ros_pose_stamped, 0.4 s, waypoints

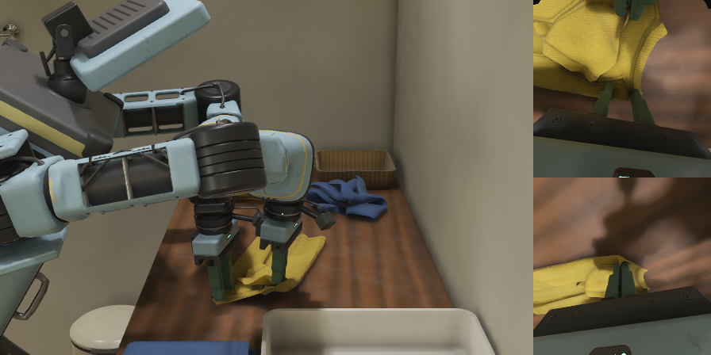R 494 -61 49, -7 5 -100, -42 -91 -2, 2. L 393 -32 18, 9 3 -100, -42 -91 -6, 33. Base. Camera 329 -1363 649, 11 95 -30, 99 -12 -2
right_pose: {position: {x: 0.4936, y: -0.0606, z: 0.0488}, orientation: {x: -0.976, y: 0.213, z: 0.040, w: 0.018}}
right_gripper: {position: 0.0022}
left_pose: {position: {x: 0.3930, y: -0.0317, z: 0.0179}, orientation: {x: -0.976, y: 0.214, z: -0.039, w: 0.022}}
left_gripper: {position: 0.0333}
base: {forward: 0.0000, left: 0.0000, turn_left: 0.000}

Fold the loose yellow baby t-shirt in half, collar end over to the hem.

right_pose: {position: {x: 0.4935, y: -0.0606, z: 0.0488}, orientation: {x: -0.976, y: 0.213, z: 0.040, w: 0.018}}
right_gripper: {position: 0.0000}
left_pose: {position: {x: 0.3942, y: -0.0324, z: 0.0072}, orientation: {x: -0.976, y: 0.215, z: -0.040, w: 0.023}}
left_gripper: {position: 0.0357}
